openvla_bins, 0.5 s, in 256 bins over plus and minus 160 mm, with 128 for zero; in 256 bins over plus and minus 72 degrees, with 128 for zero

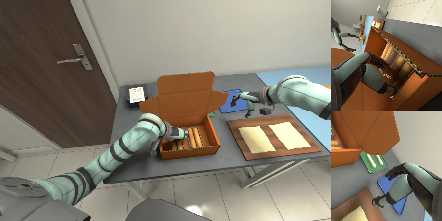R 318 -4 574, 2 65 76, -45 -67 59, 62, tips 13 2 105, 17 76 105, 3 76 105. L 45 119 585, 0 36 93, -99 11 -4, 57, tips 12 -5 104, 18 -74 105, 3 -74 105. Base. Head 20 42. Camera 1362, -4 -66 -75

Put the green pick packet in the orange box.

128 128 128 128 128 128 196 128 128 128 128 128 128 128 128 128 114 94 88 127 127 127 177 128 128 128 128 128 128 128 128 128 128 128 128 128 128
